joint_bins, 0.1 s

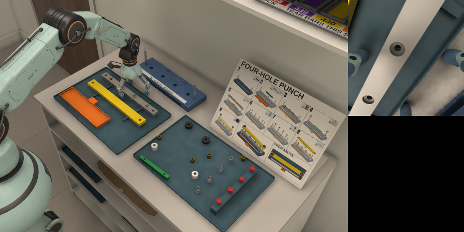R joints -10 62 68 -1 46 12, 613 111 17, -1 -1 -100, 100 -1 -1, 106, tips 0 -61 147, 53 31 146, -53 30 147. Torso joints 319. Base. Camera -118 -868 1125, 49 48 -73, 70 -71 0

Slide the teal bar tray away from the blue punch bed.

128 125 134 128 125 128 191 128 128 128 128 128 128 128 128 128 128 128 128 128
